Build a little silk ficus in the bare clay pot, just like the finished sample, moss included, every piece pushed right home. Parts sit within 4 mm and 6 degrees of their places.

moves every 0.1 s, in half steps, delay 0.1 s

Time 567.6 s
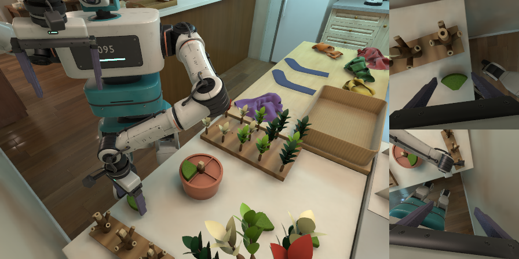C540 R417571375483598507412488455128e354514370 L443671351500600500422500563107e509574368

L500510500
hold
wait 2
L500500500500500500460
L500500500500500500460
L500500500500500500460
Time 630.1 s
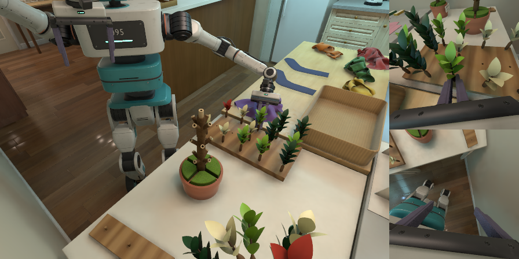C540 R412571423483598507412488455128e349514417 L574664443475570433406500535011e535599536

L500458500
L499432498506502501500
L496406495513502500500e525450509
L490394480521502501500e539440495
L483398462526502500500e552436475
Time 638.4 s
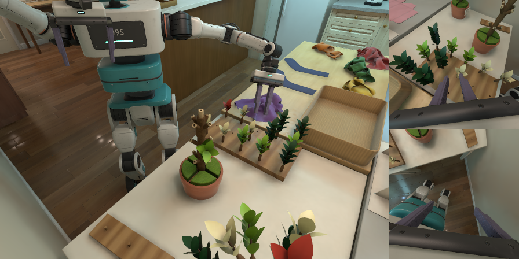C540 R412571423483598507412488455128e349514417 L573641439484579441402483504033e539586539

L572576540480488488500e465534517
L567566508475488484500e484520505
L559554482474488480500e490532490
L543536467479492483500
L526518465484494489500
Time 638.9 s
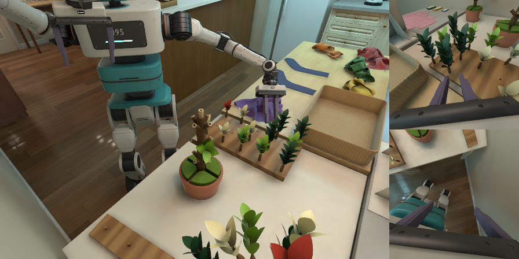C540 R412571423483598507412488455128e349514417 L589658440500565424400496497033e533597539

L514508476489496493500
L507504487
L502500493499498498500
hold
hold
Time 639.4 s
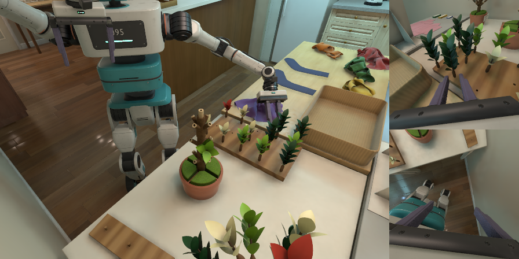C540 R412571423483598507412488455128e349514417 L591659437504562421400499495033e533600537

hold
L500508490
L500516480499502498500
L500520474
L502522473
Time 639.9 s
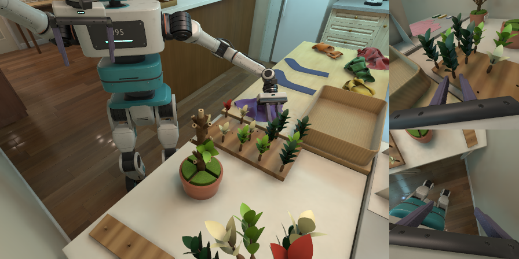C540 R412571423483598507412488455128e349514417 L591662433504561421400500495033e534602534

L500520477
L501514482
L500510487
L501506494
hold
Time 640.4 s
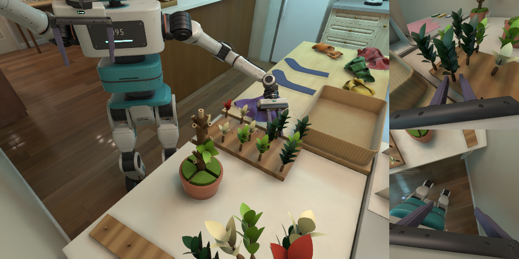C540 R412571423483598507412488455128e349514417 L591665429504561421400500496033e535604531

L502500499
L499500498502500499468
hold
L500500500
hold
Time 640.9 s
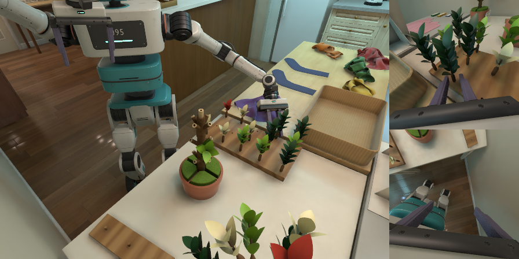C540 R412571423483598507412488455128e349514417 L591665429504562421400501495029e535604531

hold
hold
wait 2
L500492500
L501484502
L500474503
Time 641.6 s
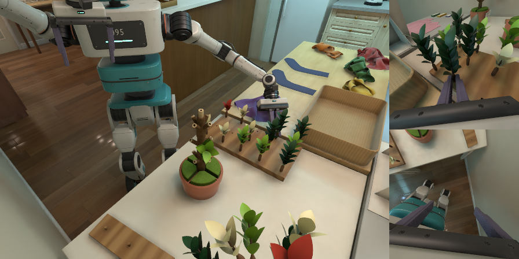C540 R412571423483598507412488455128e349514417 L592664429504562421400501495011e536603531

L500462503
L505434506501500504500
L509406508500500510500
L513390500501500512500
L513388487503500513500
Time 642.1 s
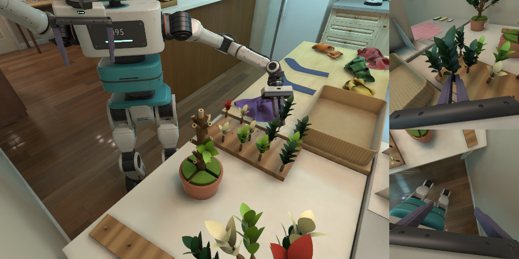C540 R412571423483598507412488455128e349514417 L593643430501562422400495495011e540592535

L508390468504500512500
L502396453507500512500
L489408437511500517500
L475422426513500520500e552452437
L452448416517500522500e549456426
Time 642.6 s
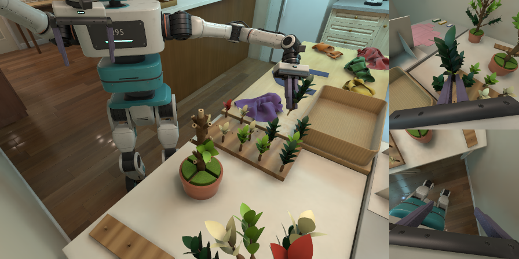C540 R412571423483598507412488455128e349514417 L592617416491568428402481494011e553577525

L434472412520500522500
L422494416521502524500
L413510424520502525500
L406522428518502524500
L404526432520502522500
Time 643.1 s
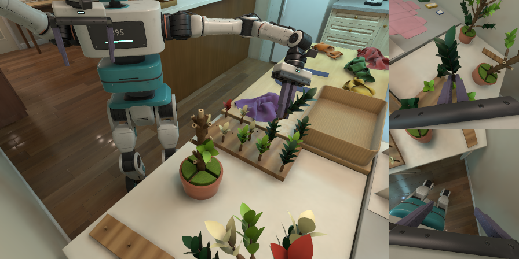C540 R412571423483598507412488455128e350514417 L570616394474577442408461489011e562566503

L403526434519502521500
L402526437518500519500
L402524437518500519500
L402522437516498518500e491472411
L402522437518498516500
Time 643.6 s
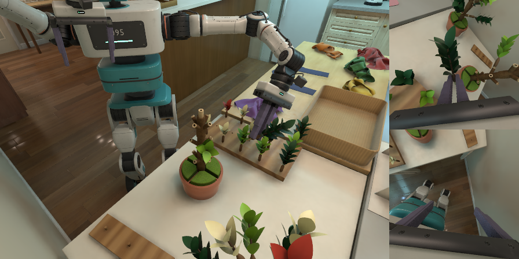C540 R412571423483598507412488455128e350514417 L543623376459580457417447481011e562558479

L405520440517496515500
L412522449515496513500
L425518459511498511500
L445512469509498508500
L464508480506498505500
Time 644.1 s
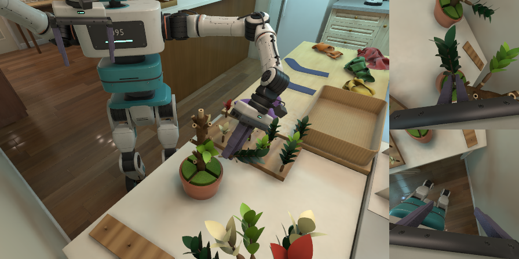C540 R412571423483598507412488455128e350514417 L521628363451581467424442471011e556556459

L479504489502498503500
L491502495
L498500497
hold
hold
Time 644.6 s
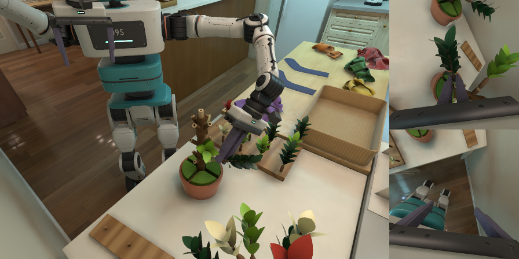C540 R412571423483598507412488455128e349514417 L518629361450580468425441470011e555556456

hold
L500500503501500502500
L497502502503502500500
L495504504
L492506503
L492506506
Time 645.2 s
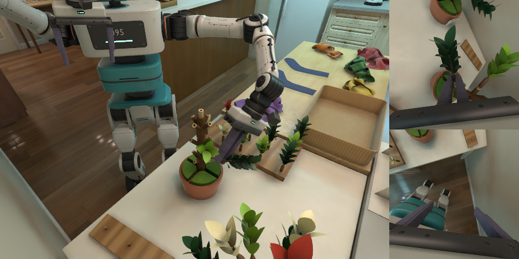C540 R412571423483598507412488455128e349514417 L517629362449581469425441470011e555557456

L492506506e500494500
L492506506
L492506506
L493506508
L493506508
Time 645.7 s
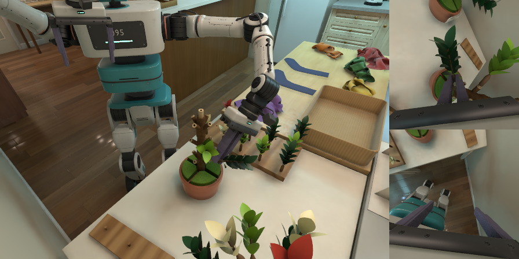C540 R412571423483598507412488455128e349514417 L515631364450581469425441470011e556556457

L492506506
L492506506
L492506506
L492506506
L492506506
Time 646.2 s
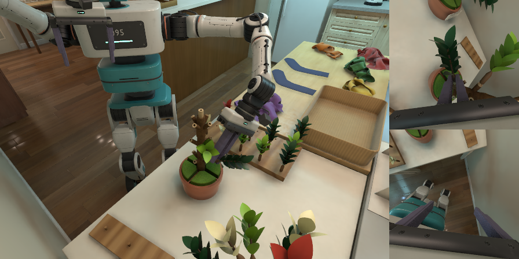C540 R412571423483598507412488455128e349514417 L513633365450581469425441470011e556556458

L494506505
hold
L500500500500500500500
hold
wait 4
L500500500501502502514
